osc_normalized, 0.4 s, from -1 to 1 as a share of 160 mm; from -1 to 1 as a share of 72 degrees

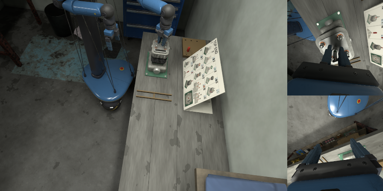R 218 -222 192, 10 0 -99, 0 100 0, 94. L 503 -98 215, 0 0 -100, 95 -33 0, 24. Base. Camera 663 -1009 1046, -12 50 -86, 93 37 8

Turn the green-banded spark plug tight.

[0.000, 0.000, 0.000, 0.000, 0.000, 0.000, -1.00, 0.000, 0.000, 0.000, 0.000, -0.001, 0.694, 0.49, 0.000, 0.000, 0.000]
